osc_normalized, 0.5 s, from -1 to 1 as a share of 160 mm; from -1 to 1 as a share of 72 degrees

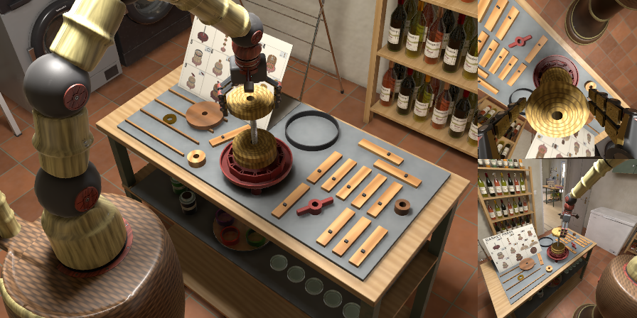R 597 -97 292, 12 8 -99, -54 84 1, 127. Base. Camera -445 -728 1315, 59 39 -71, 49 -87 -7

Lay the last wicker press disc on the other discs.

[-0.001, -0.003, -0.028, 0.000, 0.000, 0.000, -0.79, 0.000, 0.000, 0.000]
